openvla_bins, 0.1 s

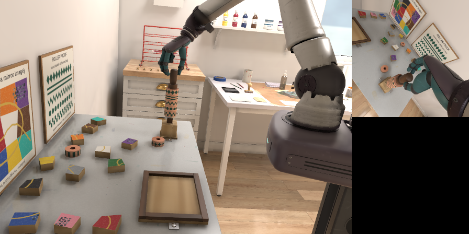R -11 -171 1075, -8 94 34, -89 9 -44, 33, tips 15 23 125, 23 71 125, 7 70 125, -10 40 66, -22 39 59. Base. Camera 453, 9 -94 -33

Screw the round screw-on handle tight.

128 128 129 130 90 114 72 128 133 128 128 125 128 128 124 128 128 128 128 128 128 128 128 128 128
